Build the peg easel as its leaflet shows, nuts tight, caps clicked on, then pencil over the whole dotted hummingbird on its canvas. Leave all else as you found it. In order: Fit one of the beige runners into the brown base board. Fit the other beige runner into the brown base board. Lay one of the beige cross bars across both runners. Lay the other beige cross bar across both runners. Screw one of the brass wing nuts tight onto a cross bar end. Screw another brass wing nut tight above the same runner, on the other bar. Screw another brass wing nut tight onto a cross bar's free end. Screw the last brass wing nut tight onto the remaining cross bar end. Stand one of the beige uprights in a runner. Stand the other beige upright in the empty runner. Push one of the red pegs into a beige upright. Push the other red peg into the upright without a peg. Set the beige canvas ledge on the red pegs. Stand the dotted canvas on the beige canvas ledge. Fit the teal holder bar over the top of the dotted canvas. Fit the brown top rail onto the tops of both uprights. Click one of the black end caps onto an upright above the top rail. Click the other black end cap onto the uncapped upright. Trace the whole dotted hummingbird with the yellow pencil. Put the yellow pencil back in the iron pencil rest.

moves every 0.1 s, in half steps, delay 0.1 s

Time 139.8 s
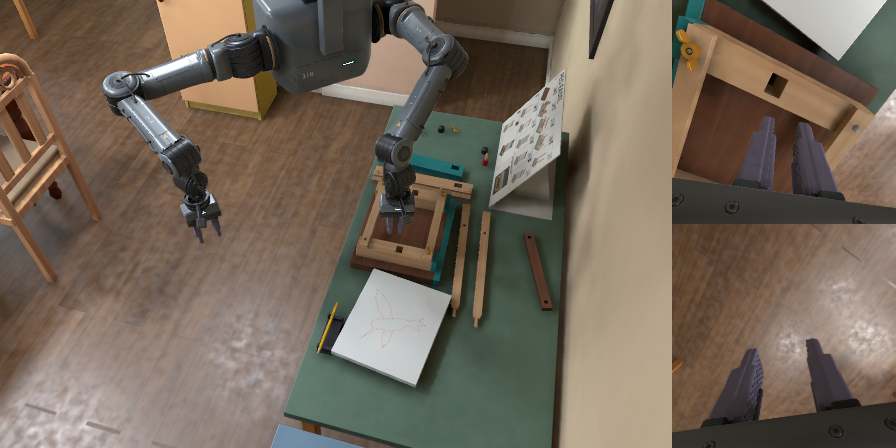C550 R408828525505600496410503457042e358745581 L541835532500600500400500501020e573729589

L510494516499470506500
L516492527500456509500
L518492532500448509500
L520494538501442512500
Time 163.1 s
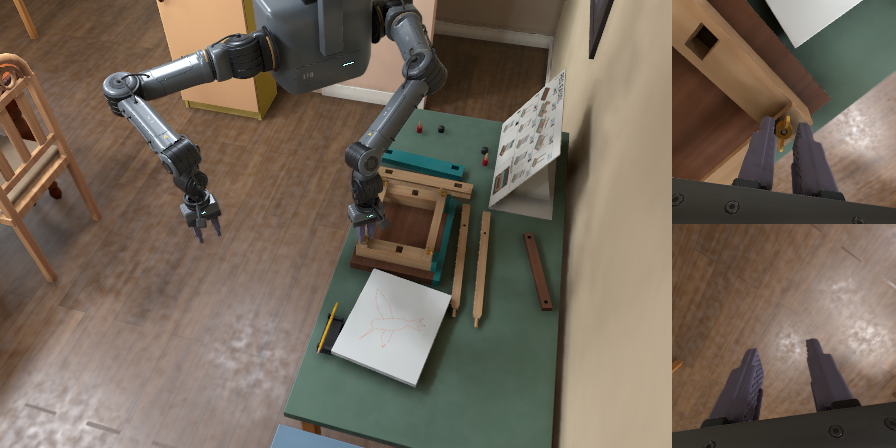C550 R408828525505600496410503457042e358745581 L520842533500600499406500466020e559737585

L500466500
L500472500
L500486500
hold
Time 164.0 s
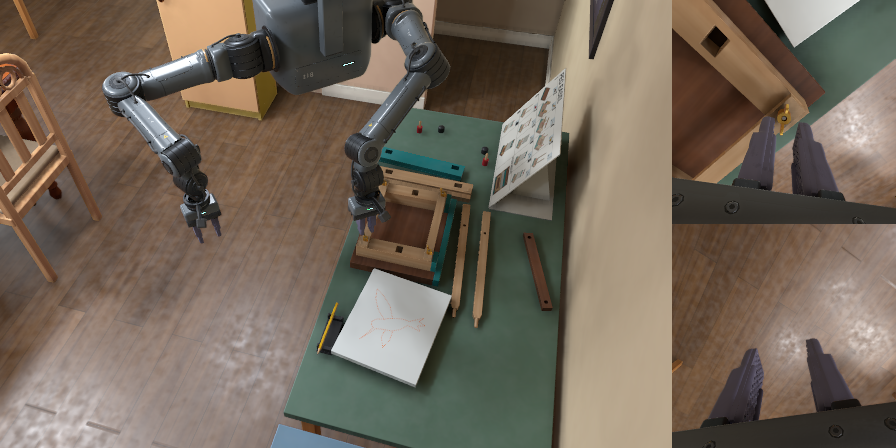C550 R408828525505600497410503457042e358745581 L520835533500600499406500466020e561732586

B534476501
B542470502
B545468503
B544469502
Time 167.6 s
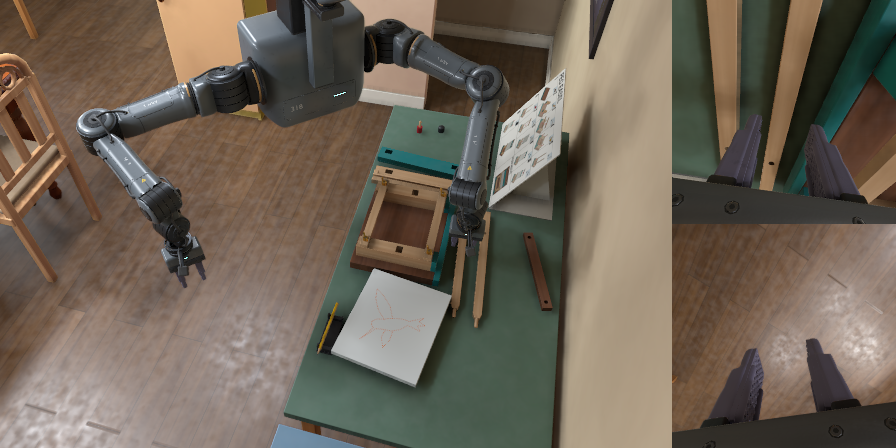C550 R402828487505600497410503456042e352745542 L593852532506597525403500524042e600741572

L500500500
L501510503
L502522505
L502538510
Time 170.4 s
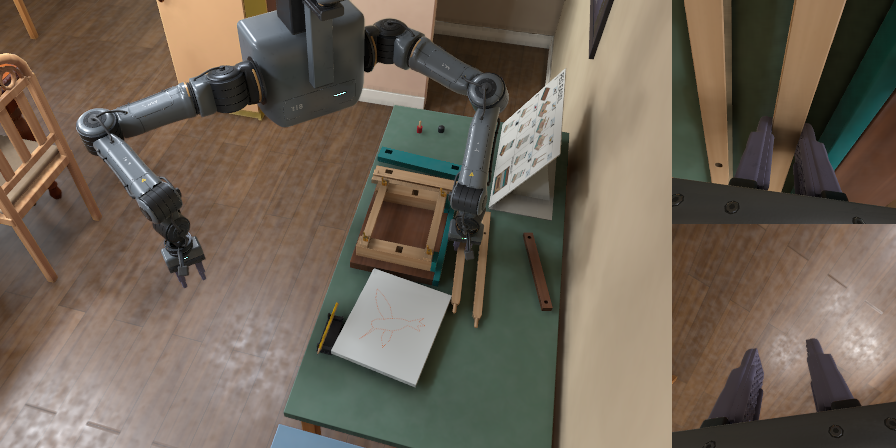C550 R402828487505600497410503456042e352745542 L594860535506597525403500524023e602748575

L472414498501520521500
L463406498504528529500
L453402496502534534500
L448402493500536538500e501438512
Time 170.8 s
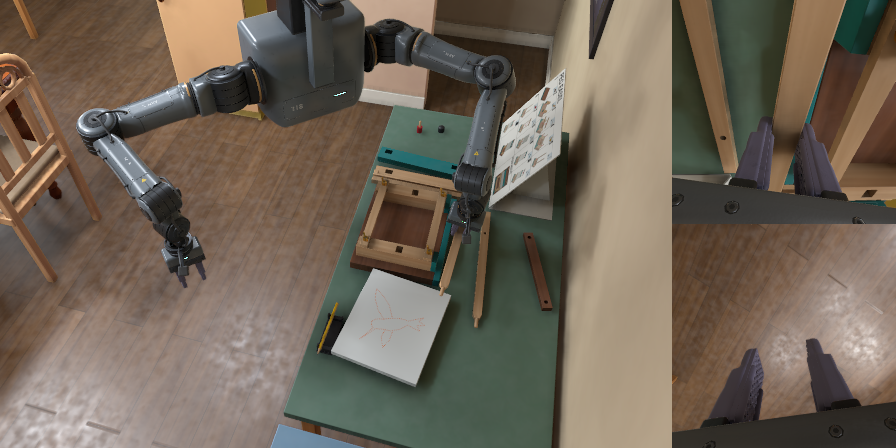C550 R402828487505600497410503456042e352745542 L588841535496597526408486538023e605737579

L443408495497536539500e494434508
L438416495495536539500e496450509
L435424496493538543500
L435430494490538544500
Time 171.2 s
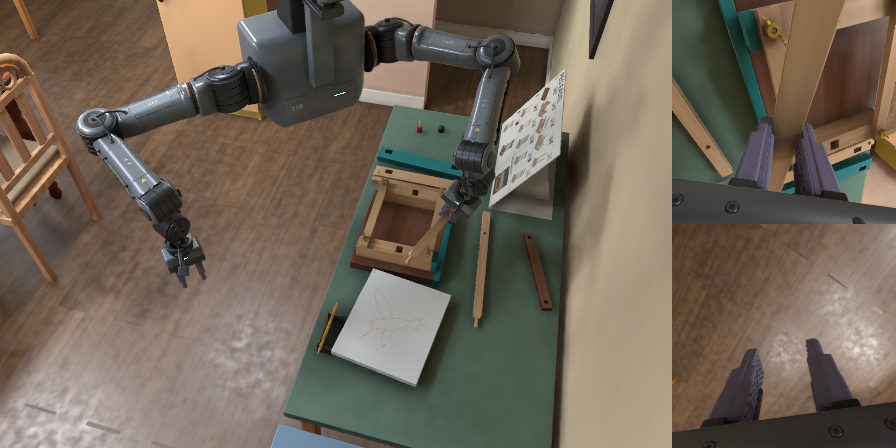C550 R402828486505600497410503456042e352745542 L576821534476593527430464561023e605725582

L431438492487536542500
L431448492484534543500
L432458495481534544500
L433464493480532543500
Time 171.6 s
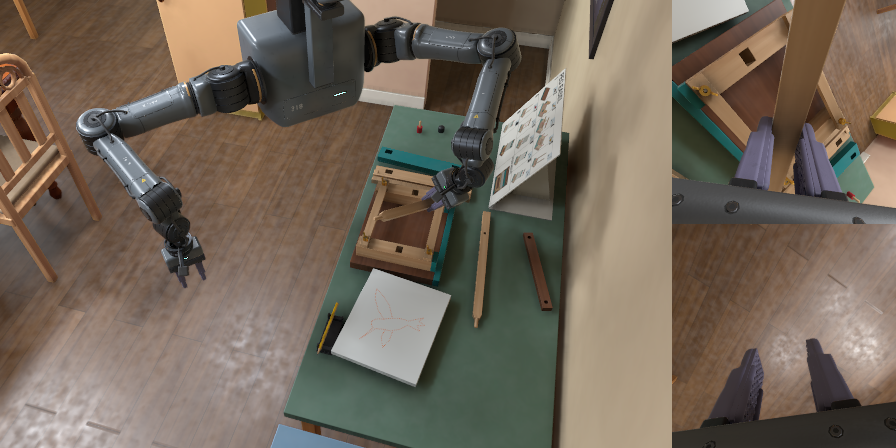C550 R402828486505600497410503456042e352745542 L561807532455585528464454581023e606722583

L433470493476530542500
L435476494474528541500
L439482493473528543500
L443488493471526542500
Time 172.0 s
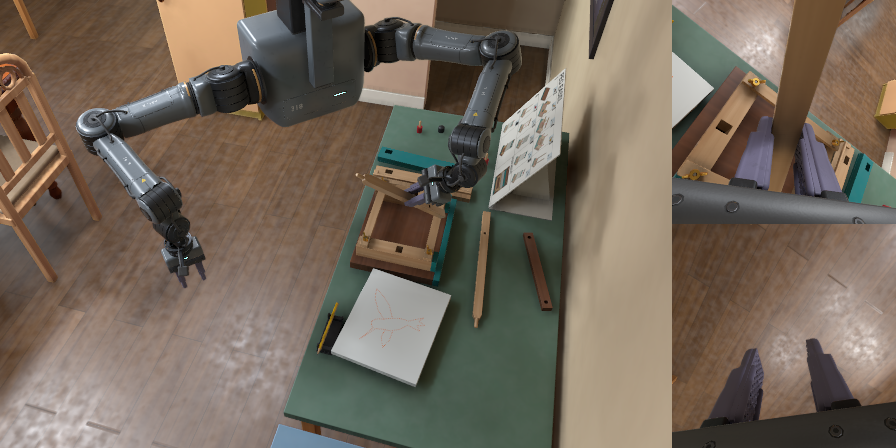C550 R402828486505600497410503456042e352745542 L546801531436572527499463593023e608725585

L446494492470522541500
L450498494469520538500
L464500496475514530500
L477500498484508521500
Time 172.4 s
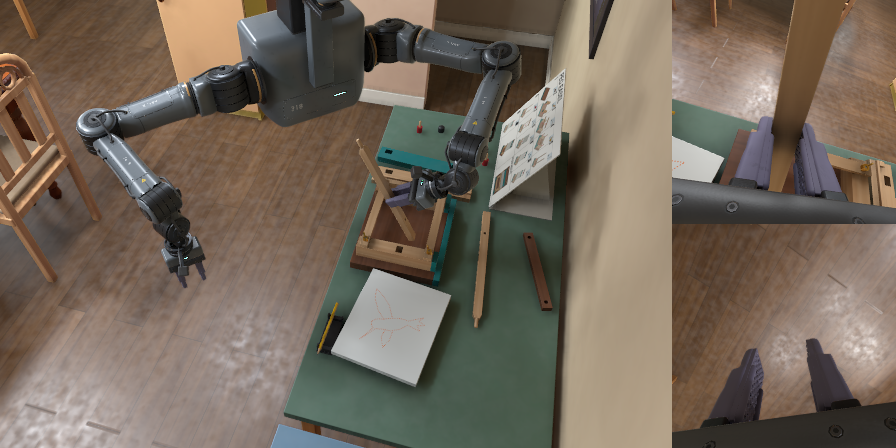C550 R402828486505600497410503456042e352745542 L534799530421556526524489596023e610733585

L488500497490504511500
L496500498
hold
hold
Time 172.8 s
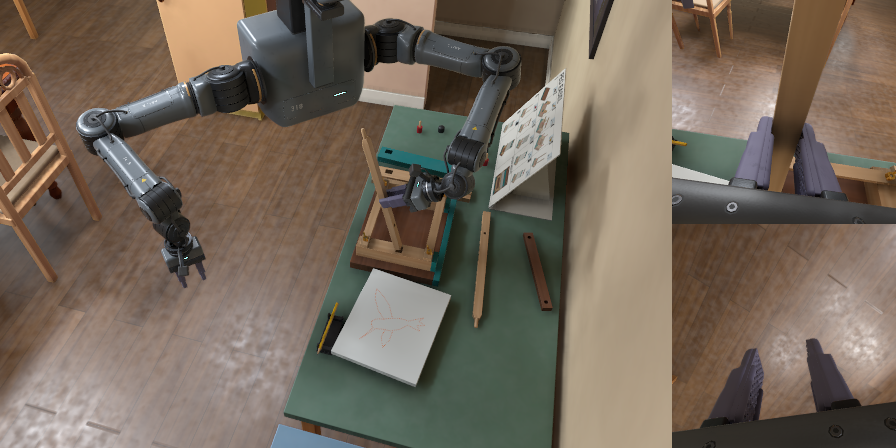C550 R402828486505600497410503456042e352745542 L530799529417550525529500596023e610737586

L502504501
L504510502502500501500
L504514500
L505514498
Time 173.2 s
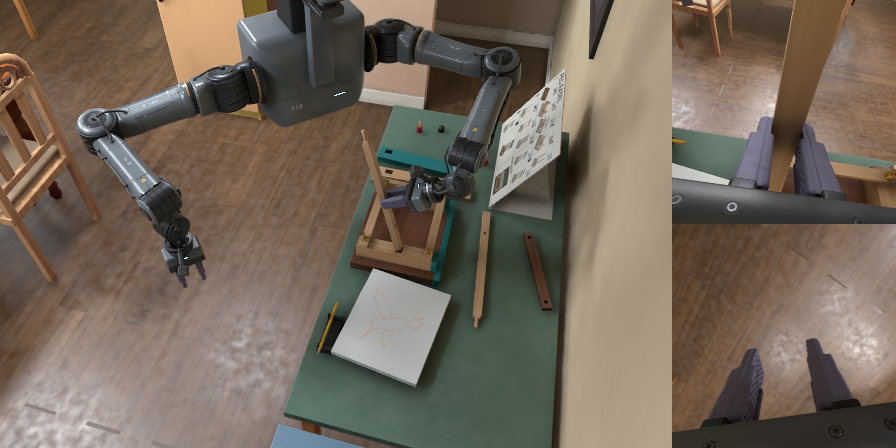C550 R402828486505600497410503456042e352745542 L531801529417550525529500596023e610737586

L505516498500502500500
L504518500
L504518500
L504514500
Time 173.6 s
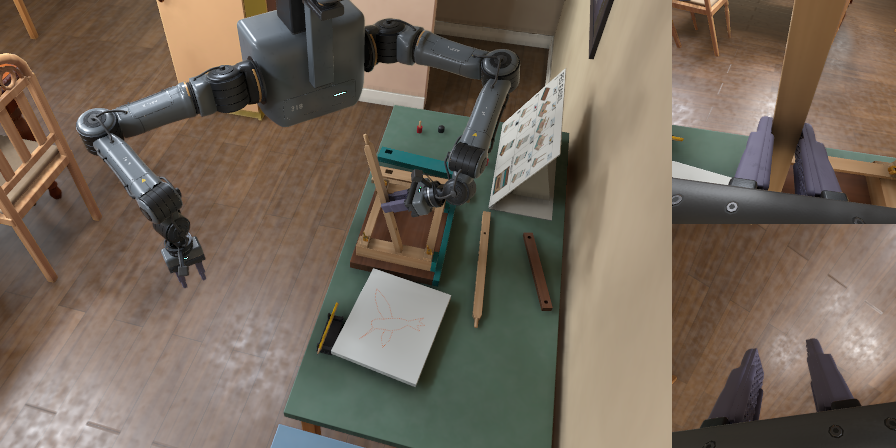C550 R402828486505600496410503456042e352745542 L532804529417550526530500595023e610738585

hold
hold
L500502500
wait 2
L502508501
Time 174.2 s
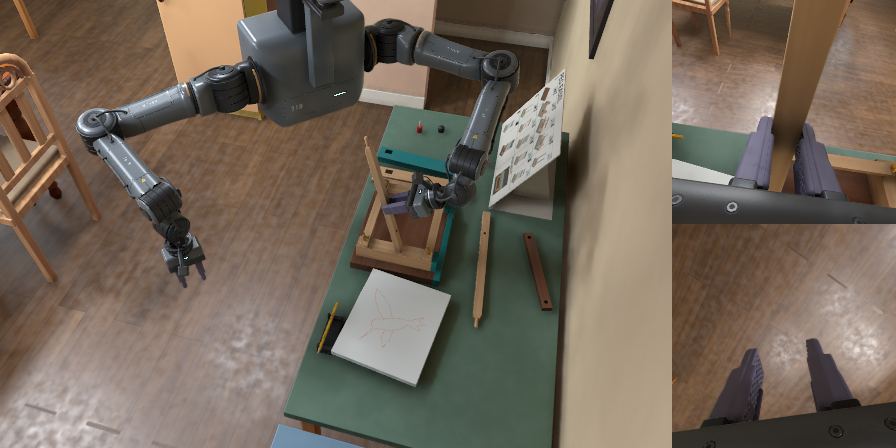C550 R402828486505600497410503456042e352745542 L532805529417550526530500596023e609739584

L504516500
L504518500
L504518500
L504520500
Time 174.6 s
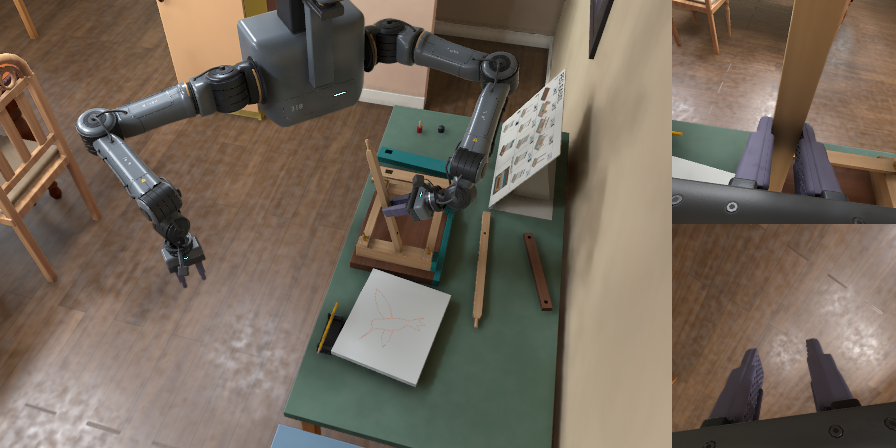C550 R402828486505600496410503456042e352745542 L533808529417550526530500596023e609739584

L504520500
L504518500
L504518500
L504514500
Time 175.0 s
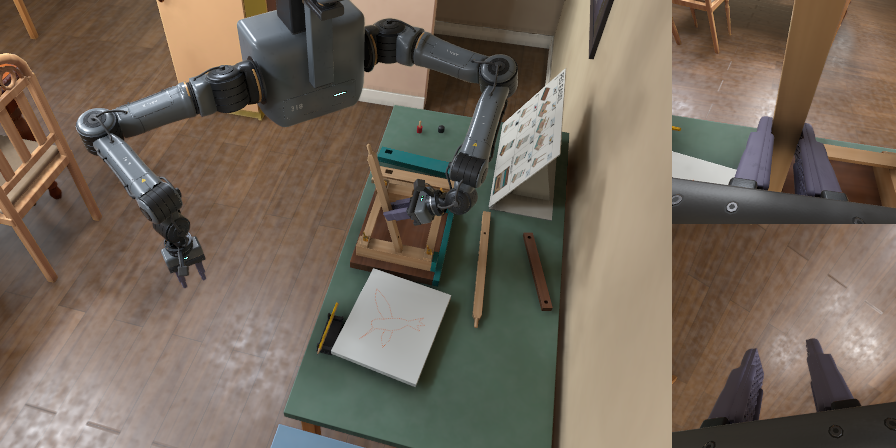C550 R402828486505600496410503456042e352745542 L534812528417550526530500595023e608741583

L504518500
L504520502
L505522503
L505524503
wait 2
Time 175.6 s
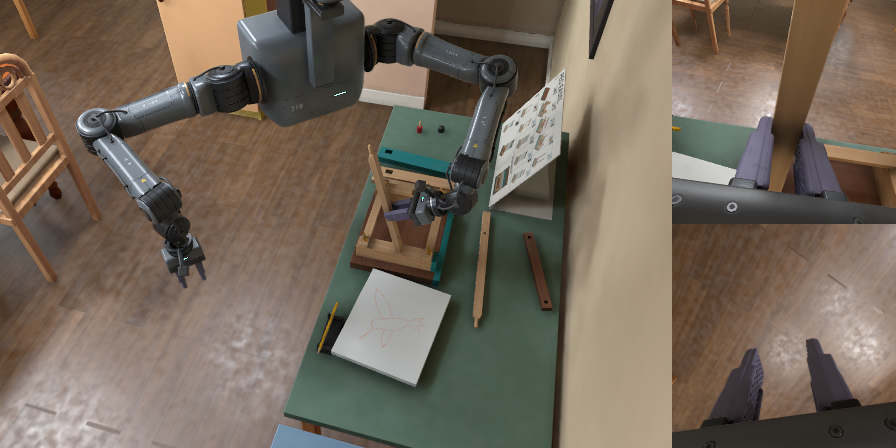C550 R402828486505600496410503456042e352745542 L534811528417549526530499595023e608741582

L501516503
L500508504
L498500504
L496492503499500497517
hold
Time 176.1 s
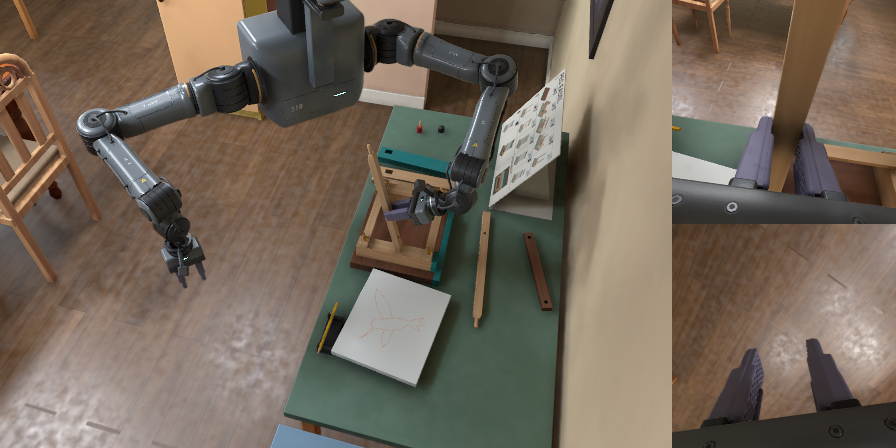C550 R402828486505600496410503456042e352745542 L534812528417550526530500596023e609741583

L499490502
hold
L500496500
hold
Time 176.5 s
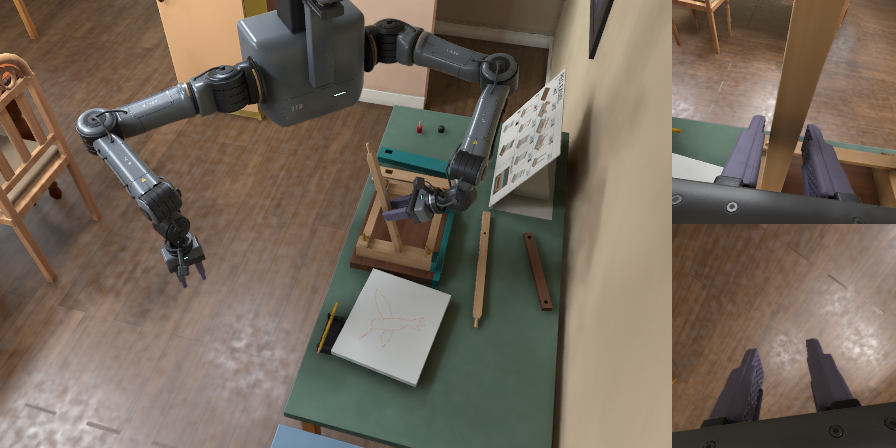C550 R402828486505600496410503456042e352745542 L534810529417550526530500595040e609740583

hold
hold
hold
L495484502
L489464504
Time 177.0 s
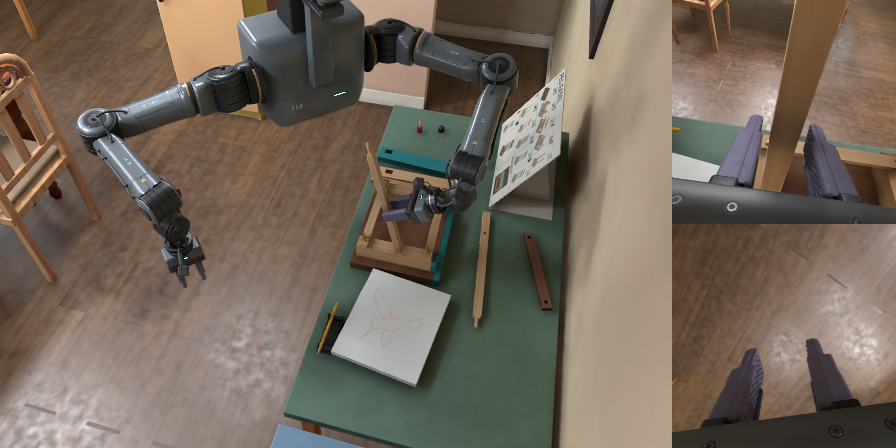C550 R402828486505600497410503456042e352745542 L534810529418550526530500595040e609740583

L482436505
L474410508
L471394511
L468390512
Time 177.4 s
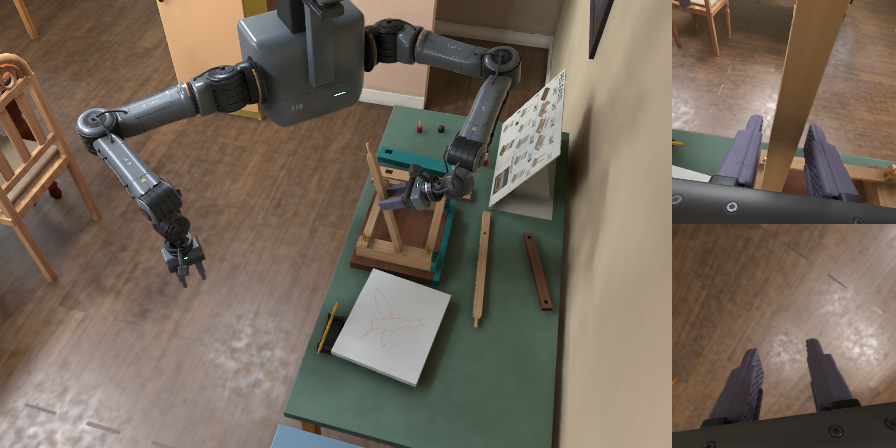C550 R402828486505600497410503456042e352745542 L530797530418551526530500596040e610735586

L469390510
L469390510
L469392510
L471400511
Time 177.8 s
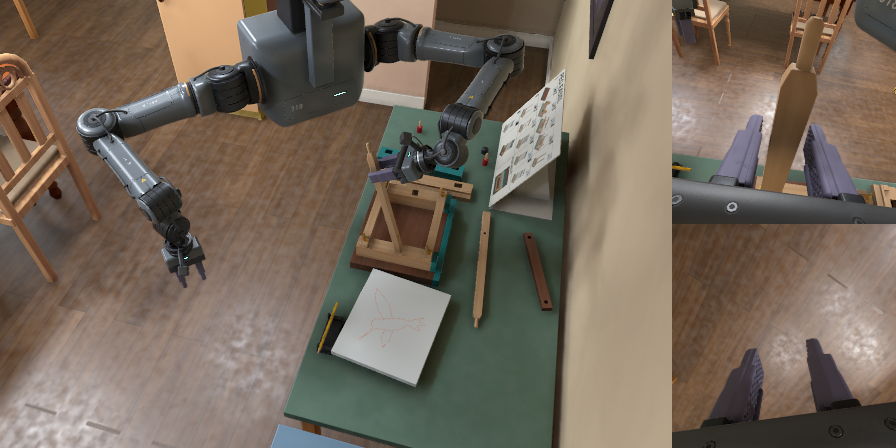C550 R402828486505600497410503456042e352745542 L523773532418551525530500596040e612728590

L479426508
L487454505501500503460
L492480503
L497494501
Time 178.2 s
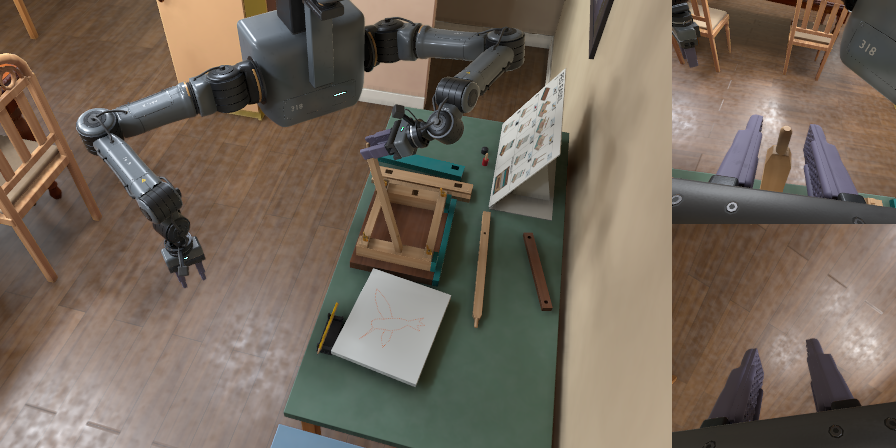C550 R402828486505600497410503456042e352745542 L518756534417550526529500596040e611724590

hold
hold
hold
hold
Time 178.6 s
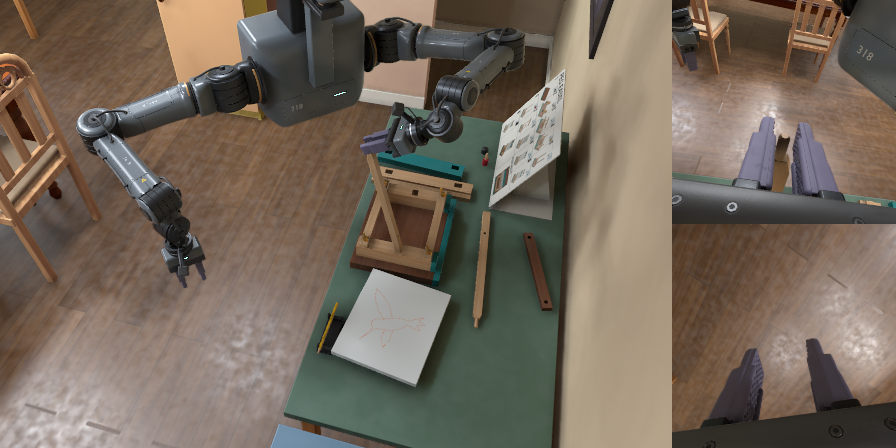C550 R402828486505600497410503456042e352745542 L517755534417550526530500596013e611725590

hold
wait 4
L501504498
L503508499
L503514499
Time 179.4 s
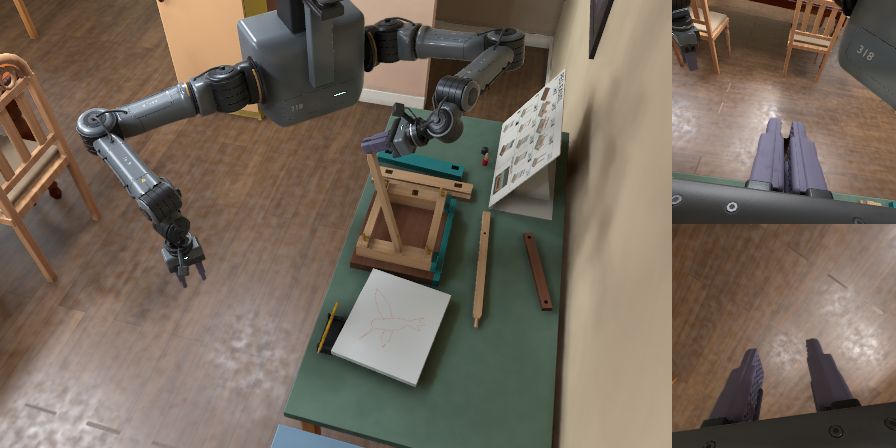C550 R402828486505600497410503456042e352745542 L518755534417549526530500596008e611725590

L504516500
L504520500
L504522500
hold
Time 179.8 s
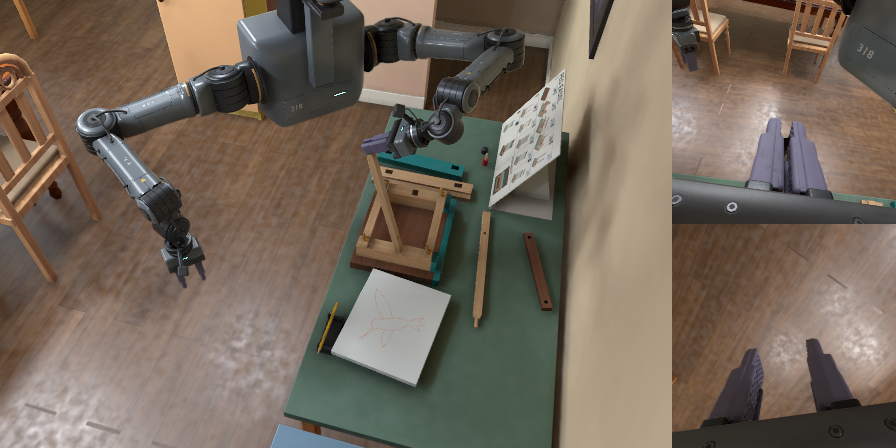C550 R402828486505600496410503456042e352745542 L518756533417549526530500595008e611725590

hold
L506526501
L506528501
L506532501
L506536501
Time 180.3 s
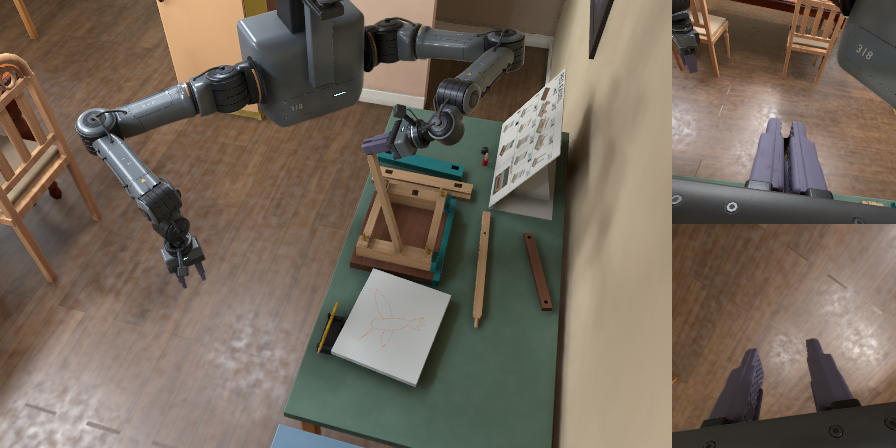C550 R402828486505600496410503456042e352745542 L518756533416548526530501595009e611725590

L508538502503498495500
hold
hold
hold
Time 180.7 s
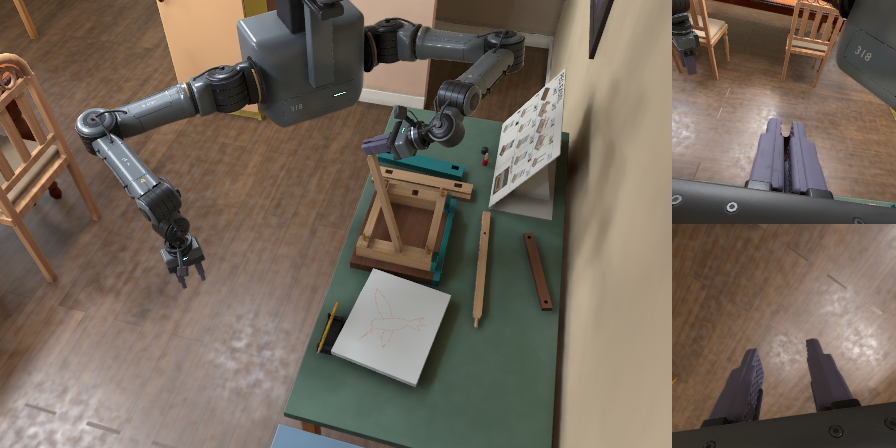C550 R402828486505600496410503456042e352745542 L518756533416547527530500595008e611726590

L505528503
L503520504
L500510504
L499502502499498493531
L499500502
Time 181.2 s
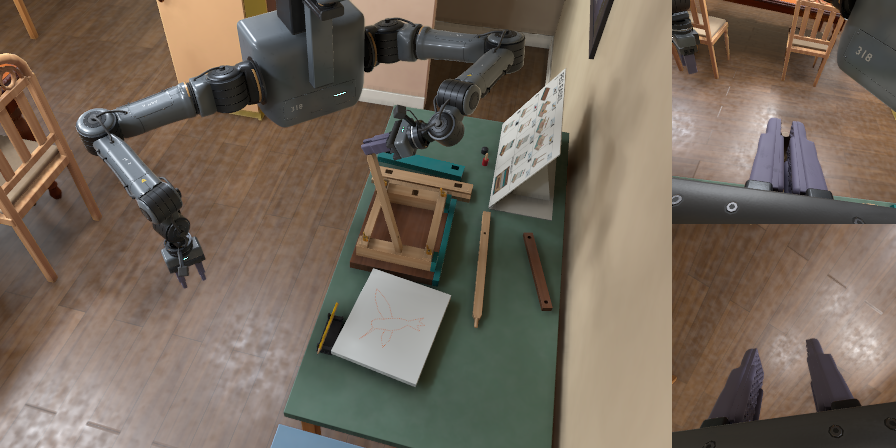C550 R402828486505600496410503456042e352745542 L518756534416547526530500595008e611726590

hold
hold
hold
hold
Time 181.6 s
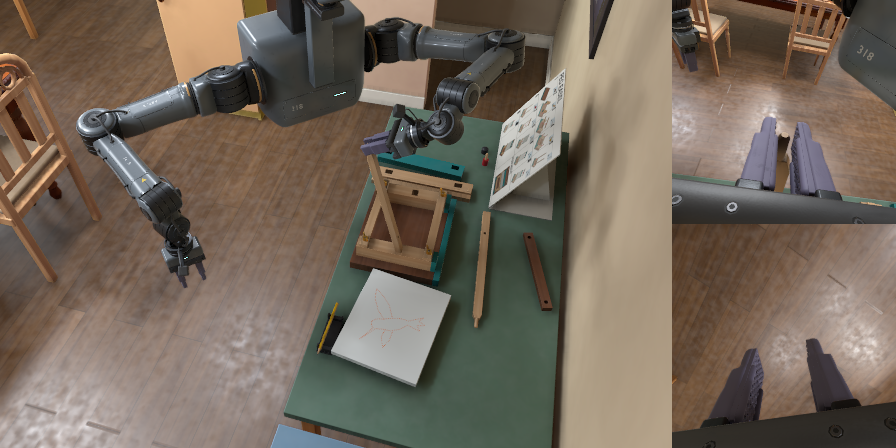C550 R402828486505600496410503456042e352745542 L518756534417549526529500596024e611726591

L500500500501500498500
hold
hold
L500502500
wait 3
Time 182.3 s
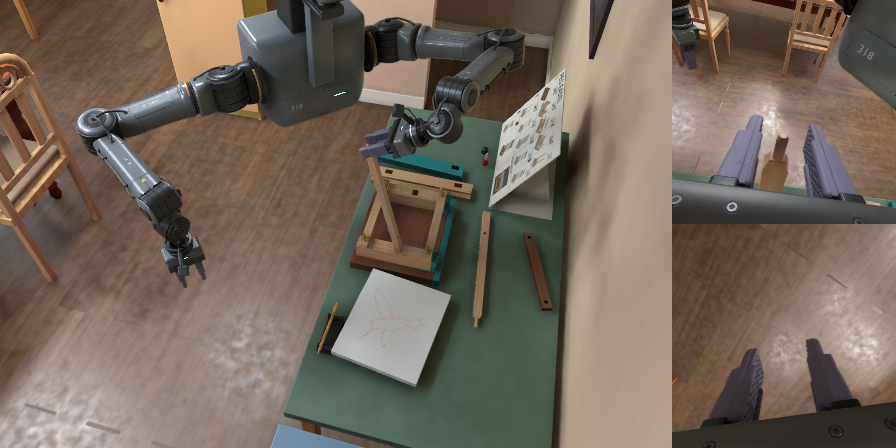C550 R402828486505600497410503456042e352745542 L517756534417550526529499596039e611725590

L511494496
L524488491
L539482487504498497500
L548484487510496494500
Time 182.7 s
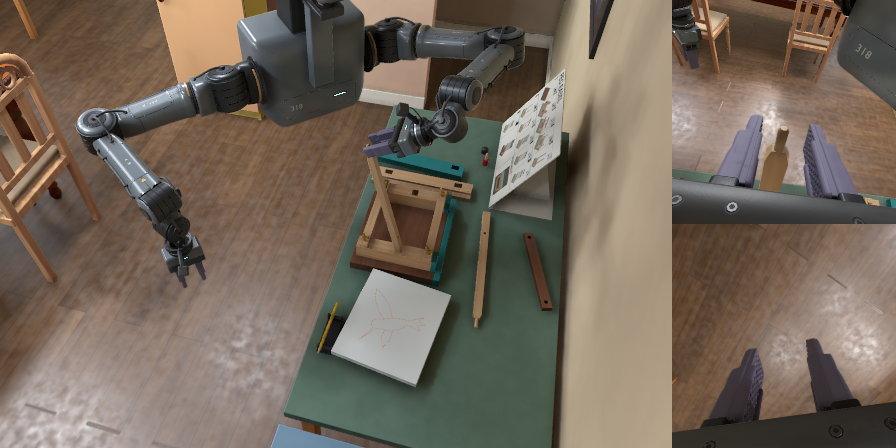C550 R402828486505600497410503456042e352745542 L521754533417550526529499596039e611723591

L545504493522488486500
L538526498536480479500
L533538500542476476500
L530540501543474474500
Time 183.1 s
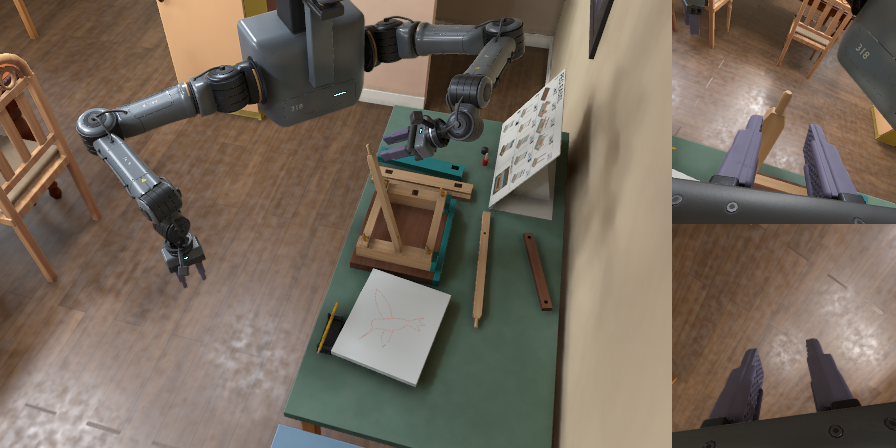C550 R402828487505600497410503456042e352745542 L531756531420554527517476596039e610718592

L532542502542472471500
L534542503542470471500
L532542502542470471500
L532542502540470470500
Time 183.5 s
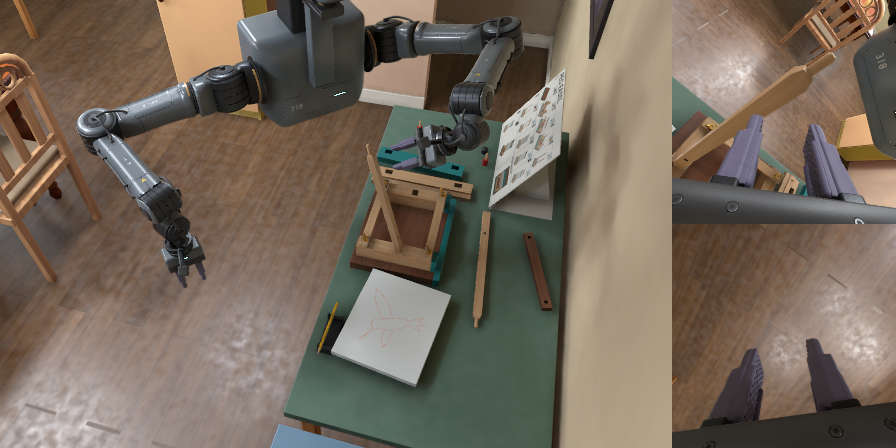C550 R402828486505600497410503456042e352745542 L538765532426560529488446583039e608717590

L532542502539468470500e489484495
L532542502539466470503e487476499
L532542502538466471500e489482495
L533542500536466470500e489490490
